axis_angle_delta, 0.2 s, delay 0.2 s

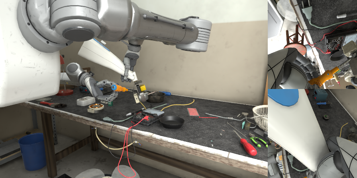R 579 -14 220, -41 -12 -90, 65 66 -38, 3, tips 18 43 130, 25 66 133, 6 59 131, -11 66 129. L 496 -21 186, 28 -94 17, 19 23 95, 16, tips 16 -32 133, 26 -63 135, 6 -67 134, -10 -66 131. Camera -220 -582 389, 82 53 -22, 54 -84 -1

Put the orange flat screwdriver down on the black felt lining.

right position: 0.1 -0.2 0.4; rotation: -0.28 0.12 0.95 5.7; gripper: 0.0; thumb: -0.9 2.4 -1.0; index: -0.1 -1.0 -0.2; middle: 0.1 -0.3 -0.1; ring: 0.0 -0.7 -0.2
left position: 0.5 3.4 -0.7; rotation: 0.21 -0.23 -0.95 18.1; gripper: 0.2; thumb: -0.7 -3.6 -1.5; index: -0.3 1.3 -0.5; middle: 0.0 1.5 -0.7; ring: 0.0 0.6 -0.2
